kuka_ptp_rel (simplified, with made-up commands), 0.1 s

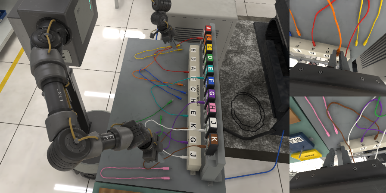R joints 73 68 -108 109 -32 -33 116, 506 -434 138, 50 0 -87, 0 100 0, 22. L joints 61 48 -89 108 -52 -46 131, 536 291 122, 49 -2 -87, 3 100 0, 11. Torso joints 929. Base. Camera 473 -879 1178, -6 59 -81, 99 11 1

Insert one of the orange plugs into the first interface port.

R: PTP_REL {A1 0.05, A2 0.08, A3 0.01, A4 0.31, A5 -0.09, A6 -0.24, A7 0.11}
L: PTP_REL {A1 -1.14, A2 -1.17, A3 -0.83, A4 -4.33, A5 4.29, A6 1.68, A7 -3.96}
L: GRIP(0.0)
